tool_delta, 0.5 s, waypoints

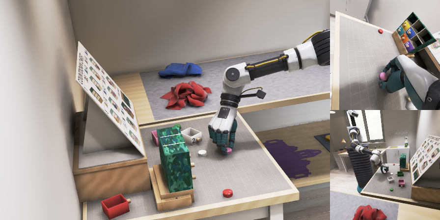R 122 754 1377, 0 100 0, -54 0 -84, 16, tips 15 25 124, 16 68 125, 6 44 74, -10 40 66, -22 39 59. Base. Camera 772, -5 40 92, 99 11 0

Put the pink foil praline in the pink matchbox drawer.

R500500500500500500484t500506499i500492499m500500496r500500496l501500497 B500500500
